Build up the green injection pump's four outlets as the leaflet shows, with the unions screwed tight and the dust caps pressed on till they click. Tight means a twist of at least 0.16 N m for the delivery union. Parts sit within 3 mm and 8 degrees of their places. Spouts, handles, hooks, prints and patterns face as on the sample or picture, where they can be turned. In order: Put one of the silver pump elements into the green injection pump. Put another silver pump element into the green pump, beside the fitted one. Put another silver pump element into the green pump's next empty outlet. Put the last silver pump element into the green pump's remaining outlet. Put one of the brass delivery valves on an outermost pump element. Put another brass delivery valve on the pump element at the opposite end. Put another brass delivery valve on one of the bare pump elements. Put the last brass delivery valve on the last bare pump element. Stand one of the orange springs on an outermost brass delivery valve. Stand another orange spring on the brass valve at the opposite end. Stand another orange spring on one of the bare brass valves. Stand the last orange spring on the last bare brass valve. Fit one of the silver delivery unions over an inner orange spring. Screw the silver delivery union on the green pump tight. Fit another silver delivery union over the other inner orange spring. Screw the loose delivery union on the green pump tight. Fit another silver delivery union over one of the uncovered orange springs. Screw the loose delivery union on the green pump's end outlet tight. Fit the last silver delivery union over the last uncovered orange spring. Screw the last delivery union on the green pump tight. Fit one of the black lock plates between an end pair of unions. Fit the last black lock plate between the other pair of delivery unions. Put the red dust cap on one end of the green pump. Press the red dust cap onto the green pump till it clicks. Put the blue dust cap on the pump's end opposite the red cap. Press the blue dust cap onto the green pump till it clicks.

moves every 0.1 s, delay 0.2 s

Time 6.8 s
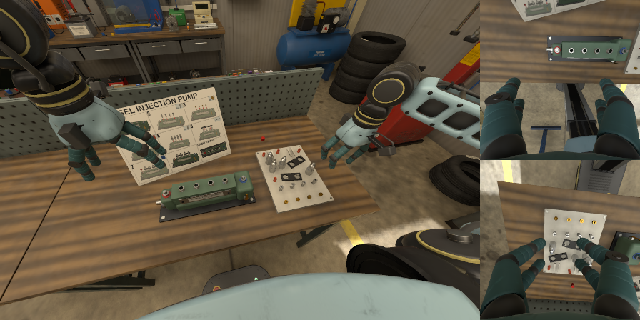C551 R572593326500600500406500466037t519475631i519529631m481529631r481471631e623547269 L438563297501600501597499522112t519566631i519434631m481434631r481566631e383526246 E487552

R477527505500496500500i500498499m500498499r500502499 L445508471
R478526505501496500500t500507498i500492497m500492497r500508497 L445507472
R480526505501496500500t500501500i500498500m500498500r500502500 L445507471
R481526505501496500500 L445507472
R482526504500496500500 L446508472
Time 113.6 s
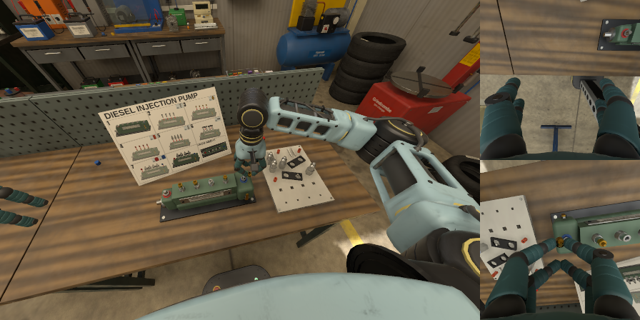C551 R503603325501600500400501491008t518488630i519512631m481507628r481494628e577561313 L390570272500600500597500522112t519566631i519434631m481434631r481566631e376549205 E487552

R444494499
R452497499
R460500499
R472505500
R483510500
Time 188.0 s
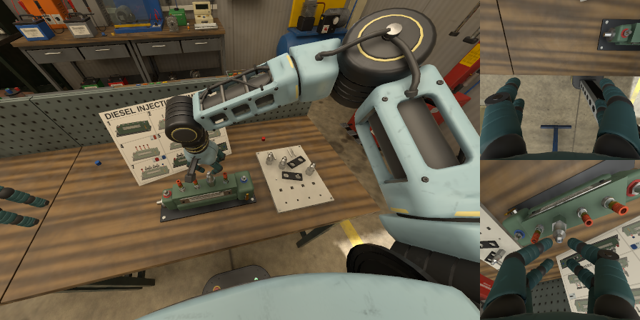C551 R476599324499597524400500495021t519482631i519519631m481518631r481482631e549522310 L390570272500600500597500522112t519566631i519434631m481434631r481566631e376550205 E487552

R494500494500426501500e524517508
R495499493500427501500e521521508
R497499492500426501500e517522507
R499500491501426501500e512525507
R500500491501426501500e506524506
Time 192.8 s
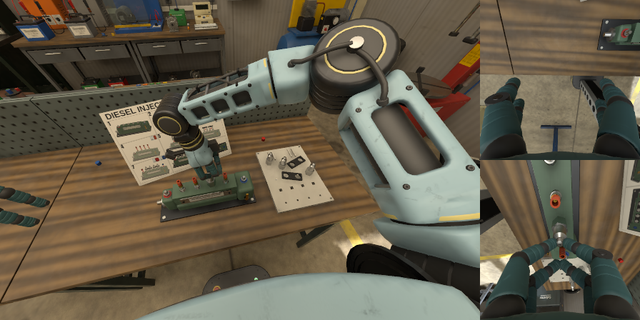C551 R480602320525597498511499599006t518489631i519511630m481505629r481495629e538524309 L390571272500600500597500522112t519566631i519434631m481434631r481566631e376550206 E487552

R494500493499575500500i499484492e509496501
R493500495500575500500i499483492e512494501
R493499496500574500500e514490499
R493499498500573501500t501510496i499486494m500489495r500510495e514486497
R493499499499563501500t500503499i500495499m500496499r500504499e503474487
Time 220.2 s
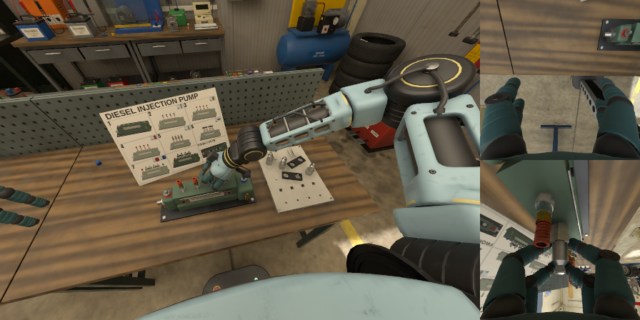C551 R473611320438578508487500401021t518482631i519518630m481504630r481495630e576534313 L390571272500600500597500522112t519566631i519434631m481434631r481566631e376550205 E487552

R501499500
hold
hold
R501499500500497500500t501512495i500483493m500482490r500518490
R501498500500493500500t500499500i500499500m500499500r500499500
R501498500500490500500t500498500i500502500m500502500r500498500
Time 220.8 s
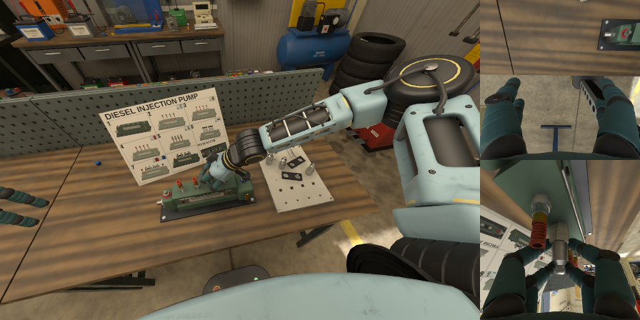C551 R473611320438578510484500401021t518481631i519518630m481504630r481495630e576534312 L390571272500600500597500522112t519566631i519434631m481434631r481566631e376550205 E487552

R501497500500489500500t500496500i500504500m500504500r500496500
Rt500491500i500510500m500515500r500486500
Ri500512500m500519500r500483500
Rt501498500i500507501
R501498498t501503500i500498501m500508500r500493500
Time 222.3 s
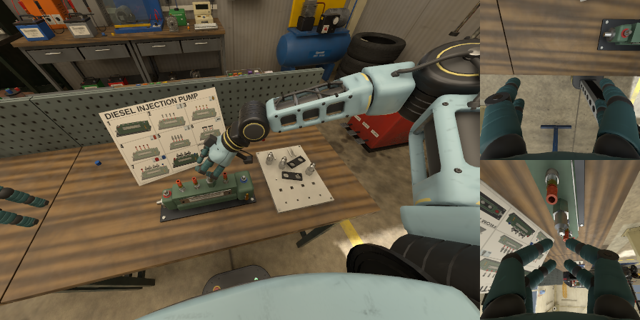C551 R475595322439579501498500400015t518484629i519515629m481513629r481487629e582529309 L390570272500600500597500522112t519566631i519434631m481434631r481566631e376550205 E487552

R548503532500497490500t500499501e521507492
R552506535500497489500i500503501m500504501r500496501e518507493
R554509537500497488500e515507494
R555511537500497488500e512506495
R554513537500497488500
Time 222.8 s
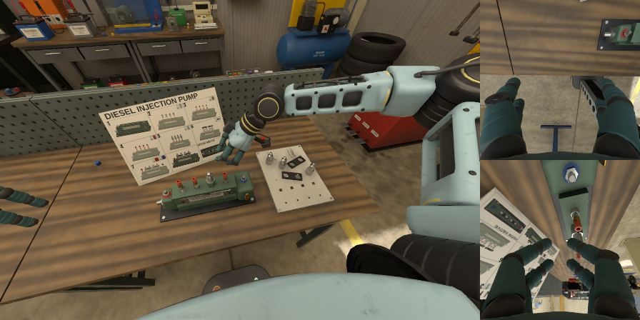C551 R493596334449586499502500400022t518480631i519519631m481519631r481481631e591532306 L390570272500600500597500522112t519566631i519434631m481434631r481566631e376550205 E487552

R553514535501497488500
R550516534501498488500
R547518532501498488500
R543520529501498489500e497505503
R539523526501498491500e496506504
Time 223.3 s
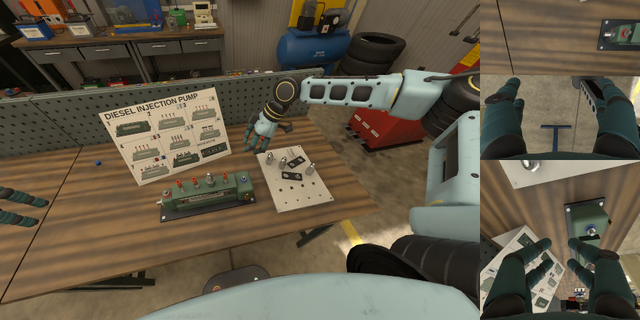C551 R514602349464593497506499400023t518480631i519519631m481519631r481481631e594535305 L390570272500600500597500522112t519566631i519434631m481434631r481566631e376550205 E487552

R532527521501498493500e495508505
R524529516501499494500e494508505
R515528509
R508523504
R504515501501500499500
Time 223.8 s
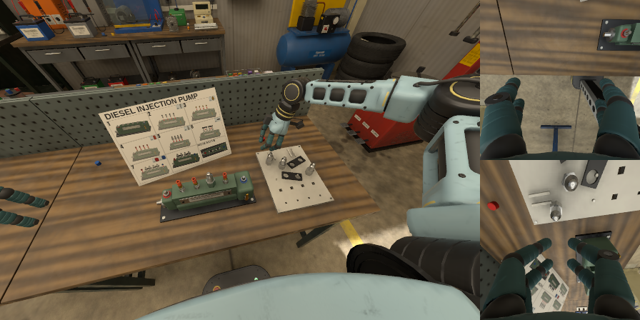C551 R528612359474597497509499400023t518480631i519519631m481519631r481481631e592538306 L390570272500600500597500522112t519566631i519434631m481434631r481566631e376550205 E487552

hold
hold
hold
hold
hold
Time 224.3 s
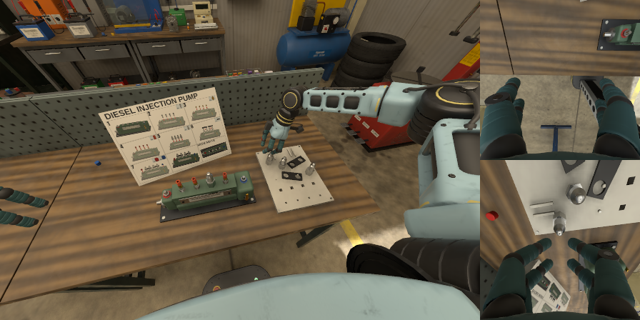C551 R529617360475597498509500400023t518480631i519519631m481519631r481481631e592540307 L390570272500600500597500522112t519566631i519434631m481434631r481566631e376550205 E487552

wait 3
R500500499
hold
hold
R501507499
R501514499
R501517499
R501516500t500506500i500495500m500495500r500504500
R501512500
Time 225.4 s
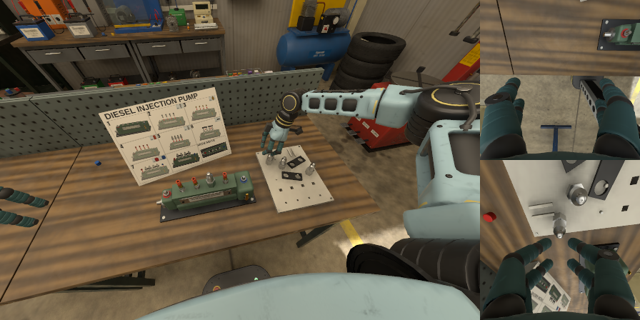C551 R529621360475597498509500400023t518480631i519519631m481519631r481481631e591541307 L390570272500600500597500522112t519566631i519434631m481434631r481566631e376550205 E487552

R501507499t500506500m500495500r500504500
R501503499t500506500i500495500m500495500r500504500
Ri500495500m500495500r500504500
Rt500501499r500504500
Rt500502499i500498500m500499500r500501500
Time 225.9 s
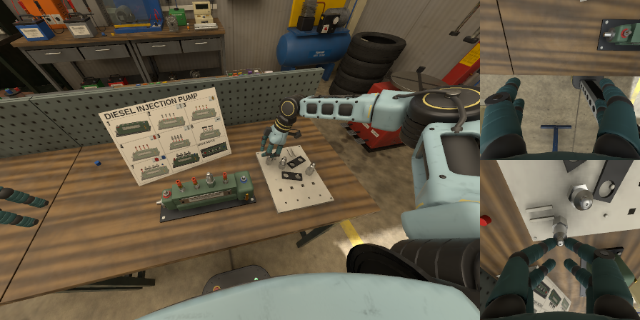C551 R529624360475597498509500400009t518488632i519514631m481512631r481486631e591543308 L390570272500600500597500522112t519566631i519434631m481434631r481566631e376550205 E487552

Rt500506497i500493497m500495497r500505498
Rt500510496i500488494m500490495r500510495
Rt500511495i500485493m500488494r500512494
R501498499r500509496
R501490499t500510496
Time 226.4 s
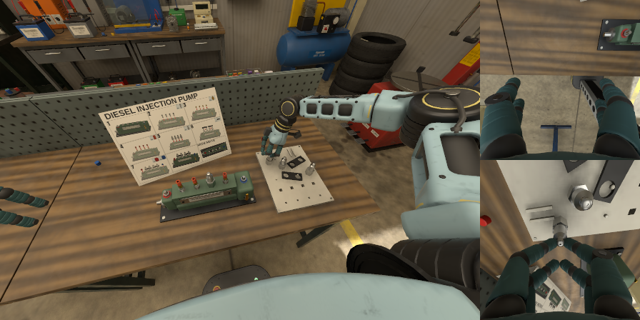C551 R529624360475597498509500400007t518489631i519512631m481505628r481493628e591543308 L390570272500600500597500522112t519566631i519434631m481434631r481566631e376550205 E487552

R500479498m500493497
R499465498500499500500e503485496
R497454497e503480495
R495447495500497500500e502479495
R492444493500496500500e500480496
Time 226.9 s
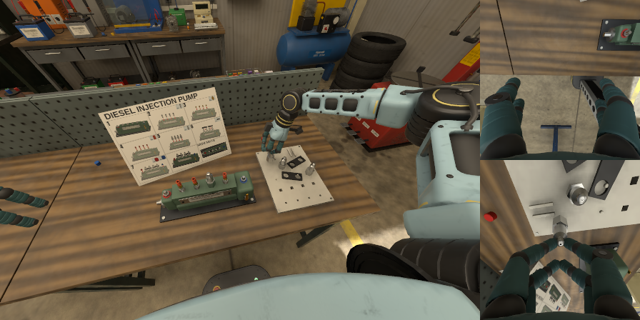C551 R529615359475597498509500400006t518490630i519512631m481505628r481493628e592539306 L390570272500600500597500522112t519566631i519434631m481434631r481566631e376550205 E487552

R487443490500494500500e497480497
R482444486500492500500e493478498
R475447482500490500500
R469452478499487500500
R463459473499484500500
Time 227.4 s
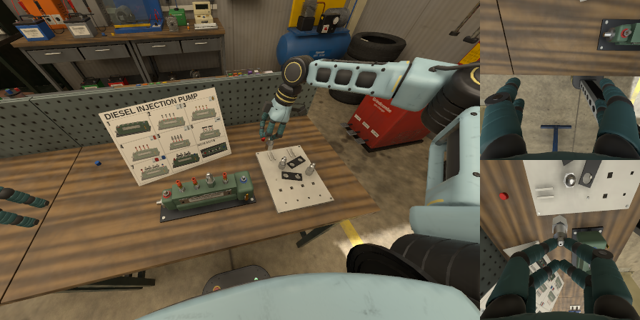C551 R523592355476597496518500402006t518490630i519512631m481505628r481493628e591530305 L390570272500600500597500522112t519566631i519434631m481434631r481566631e376550205 E487552

R457467470499481500500
R452477467500479500500e470487509
R449485464500478500500e467489510
R448492463500477500500e463491510
R448497462500477501500e461495510
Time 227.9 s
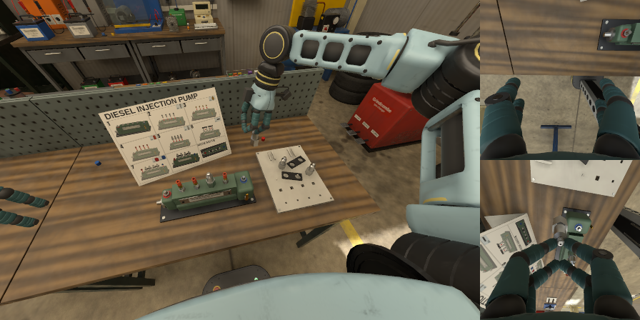C551 R505580343478597490543500410006t518490631i519512631m481505628r481493628e581524307 L390570272500600500597500522112t519566631i519434631m481434631r481566631e376550205 E487552

R448499463500477501500e459497509
R448500463499478501500e456499508
R450500464500478501500e455500506
R452501465500479501500e454503505
R455502467500480501500e456503502
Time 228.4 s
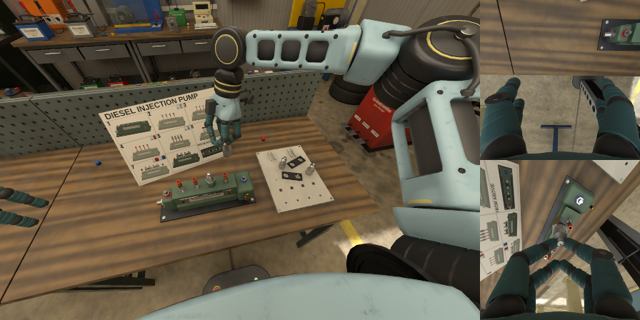C551 R483579328483597483570499428006t518490631i519512631m481505628r481493628e564522311 L390570272500600500597500522112t519566631i519434631m481434631r481566631e376550205 E487552

R458504470500481501500e457504500
R463506473500483501500
R468508477500486501500
R477511483500490501500
R486512489500493501500
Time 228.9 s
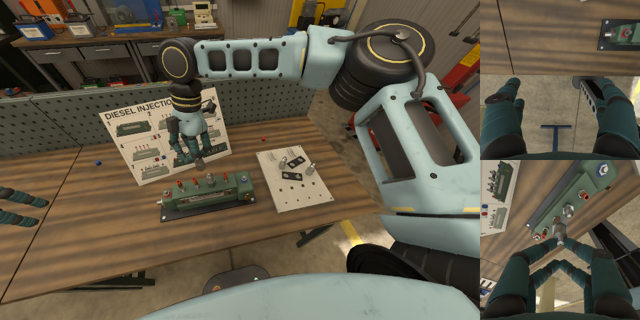C551 R465581316488597479586500449006t518490631i519512631m481505628r481493628e547524311 L390570272500600500597500522112t519566631i519434631m481434631r481566631e376550205 E487552

R494515493t500509497i500485493
R499515497
R501511498
hold
hold
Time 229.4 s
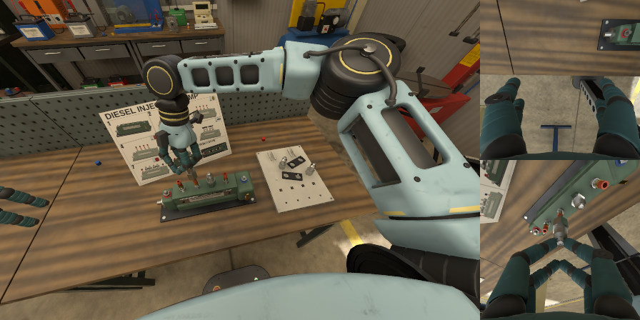C551 R461587313489597478589500455007t518490631i519512631m481505628r481493628e543528311 L390570272500600500597500522112t519566631i519434631m481434631r481566631e376549205 E487552

hold
hold
hold
hold
hold
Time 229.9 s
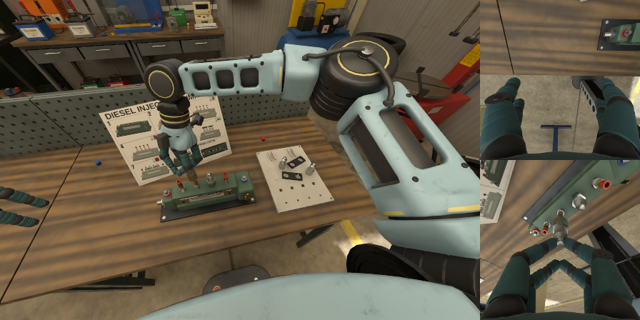C551 R461587313489597478589500455007t518490631i519512631m481505628r481493628e543528312 L390570272500600500597500522112t519566631i519434631m481434631r481566631e376550205 E487552

hold
R502500499
hold
hold
R502499500
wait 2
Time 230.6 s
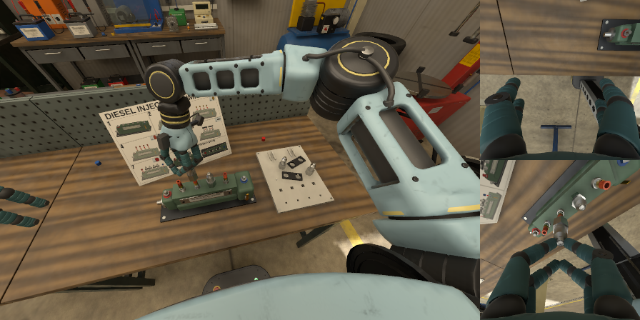C551 R462588313489597478589500455007t518490631i519512631m481505628r481493628e543528312 L390570272500600500597500522112t519566631i519434631m481434631r481566631e376550205 E487552

hold
R501505498e497499499
R501512498
R501518498
R501520498
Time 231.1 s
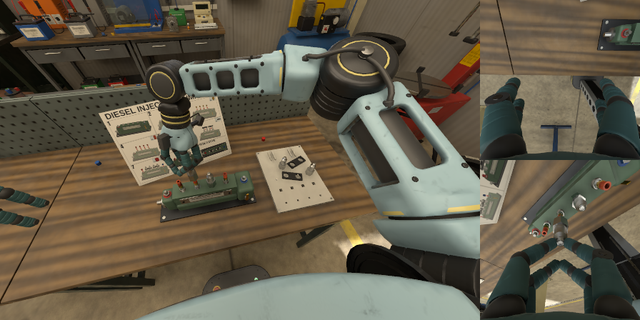C551 R461589313489597478589500455007t518490631i519512631m481505628r481493628e543528312 L390570272500600500597500522112t519566631i519434631m481434631r481566631e376550205 E487552

R501518498
R501515499
R502512499
R502511499
R502510499
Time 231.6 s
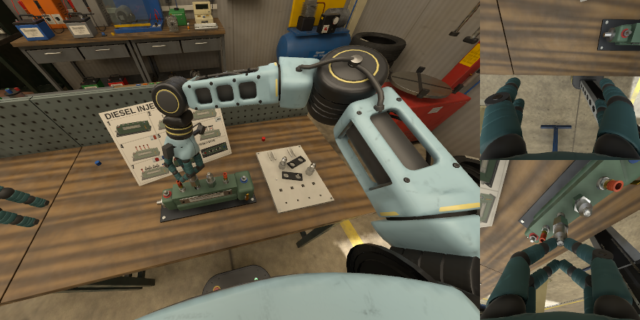C551 R461597313489597478589500455007t518490631i519512631m481505628r481493628e543532312 L390570272500600500597500522112t519566631i519434631m481434631r481566631e376549205 E487552

R501509499
R501507499
R502506499
R502504499
hold
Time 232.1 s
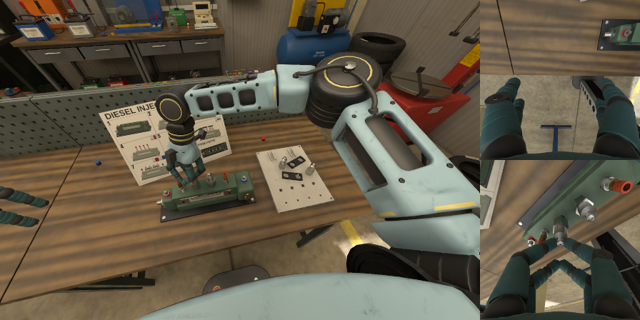C551 R461600313489597478589500455006t518489631i519512631m481505628r481493628e542534313 L390570272500600500597500522112t519566631i519434631m481434631r481566631e376550205 E487552

hold
hold
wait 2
R500499500500507500500t500510496i500482491m500491495r500509495e499496499
R499499500500517500500t500512495i500479489m500488494r500512494
R498499502500534500500e505487498
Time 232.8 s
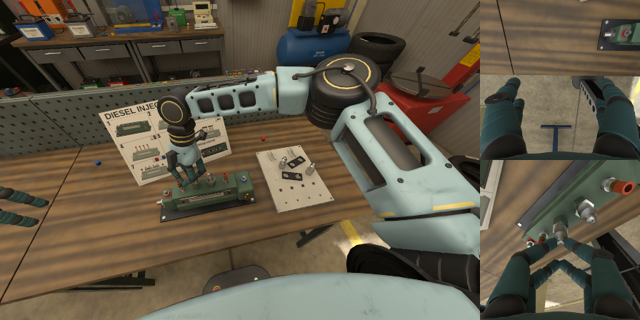C551 R461601313489597478589500454006t519490631i519512631m481505628r481493628e542534313 L390570272500600500597500522112t519566631i519434631m481434631r481566631e376550205 E487552

R497499504500550500500m500488494r500512494
R497499506500562500500e506476494
R498499507500569500500e501469489
R499499507500572500500e494464484
R501499507500574500500e487463480
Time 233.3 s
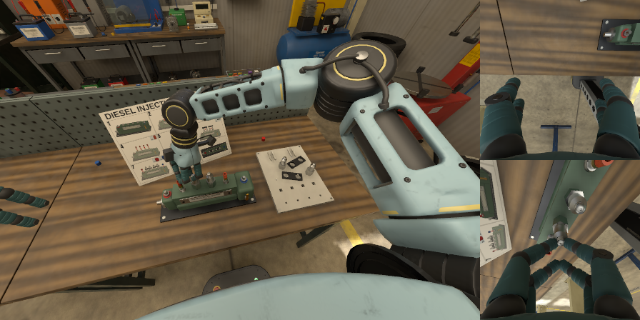C551 R460601315478597488548500412006t518490631i519512630m481505628r481494628e545526311 L390570272500600500597500522112t519566631i519434631m481434631r481566631e376550205 E487552

R503499507500574500500e480463475
R505499506500574500500e473465471
R507499505500574500500e468470468
R508499504500575500500e471482475
R509499503500575500500e477497487
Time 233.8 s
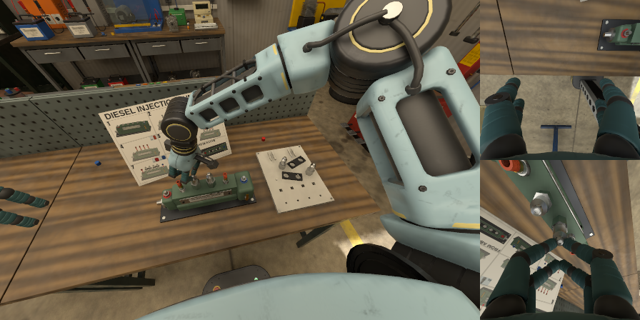C551 R460601319479597513448500415005t518489631i519511630m481505628r481494628e537510300 L390570272500600500597500522112t519566631i519434631m481434631r481566631e376550205 E487552

R510500501500575500500t501514494i500482491e482510499
R510499499500575500500e485518506
R510499497500575500500e487524510
R509499494500574500500e488526511
R508499493500574500500e487524508
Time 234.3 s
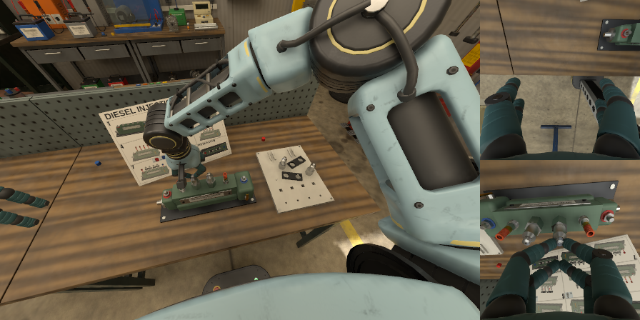C551 R464602321501597524400500505006t518489631i519511630m481505628r481494628e530513299 L390570272500600500597500522112t519566631i519434631m481434631r481566631e376550205 E487552

R506500491500574500500e488525508
R505499490500575500500
R503499489500575500500e493522508
R501499489500575500500
R499499489500574500500
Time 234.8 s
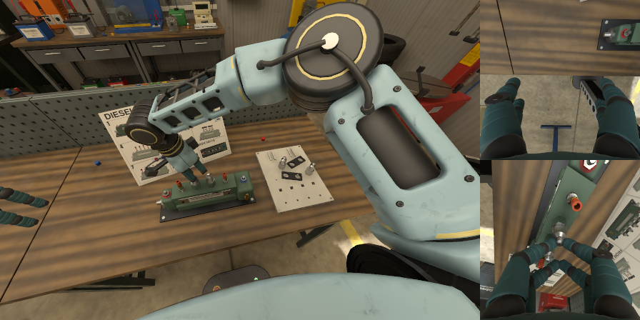C551 R467601319522597511456500590006t518489631i519511630m481505628r481494628e526521302 L390570272500600500597500522112t519566631i519434631m481434631r481566631e376550205 E487552

R498500490500574500500e503515509
R496500491499574500500e507512509
R495499492499574500500e510506508
R494499494499574500500e512498505
R493499495499574500500e514493504
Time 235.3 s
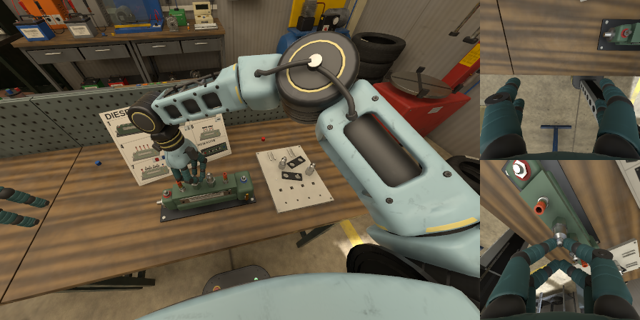C551 R467602315520597487557499582006t518490631i519511630m481505628r481494628e528526305 L390570272500600500597500522112t519566631i519434631m481434631r481566631e376550205 E487552

R492499497499572500500t501512494i499482491m500489495r500511495e515489502
R492500498499568500500t500509496i499486494m500492496r500508496e513485499
R494500499499554500500t500503499i500495498m500497499r500503499e503477490
R496499500500539500500t500498500i500501500m500501500r500499500e494473482
R498499500500522500500t500496500i500503500m500503500r500497500e491479483
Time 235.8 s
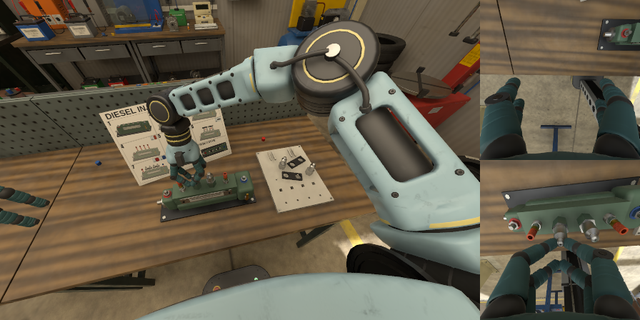C551 R463602313499597475600500495006t518490631i519512631m481505628r481493628e533521305 L390570272500600500597500522112t519566631i519434631m481434631r481566631e376550206 E487552

R500499500500509500500t500495500i500504500m500505500r500495500
R502497499500493500500t500493500i500506500m500508501r500493501e500502501
R505495499500478501500i500506500m500509502r500493502e504514511
R507493499500458501500i500502500m500508502r500494502e505526517
R509493500500443500500e498529514
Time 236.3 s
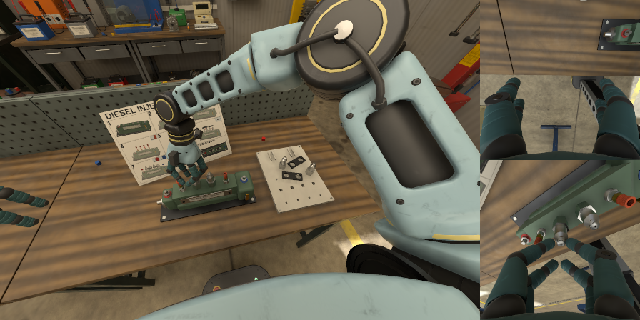C551 R463601313494597476597499475019t518483631i519518631m481511629r481487629e532516303 L390570272500600500597500522112t519566631i519434631m481434631r481566631e376549206 E487552

R510495502500433500500r500497501e491524507
R510497503500428500500m500502501e486517501
R508498504500427500500e485512498
R508499505500426500500e487507497
R506499506500426500500e490503496
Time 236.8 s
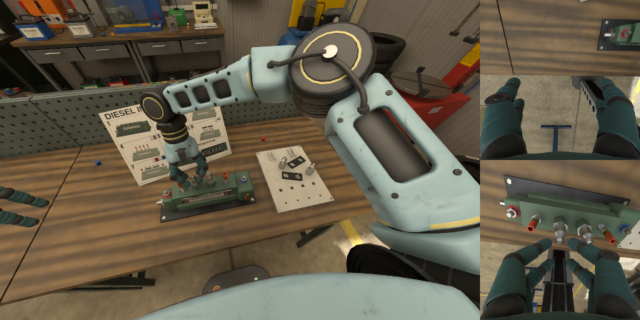C551 R466599314514597480582500557022t518481631i519519631m481518631r481482631e529525305 L390570272500600500597500522112t519566631i519434631m481434631r481566631e376550205 E487552

R505500507500426500500e495500497
R503500508500426500500e498498498
R501500508500426500500e503497500
R499499508500426500500e507496502
R497499507500427500500e511497504
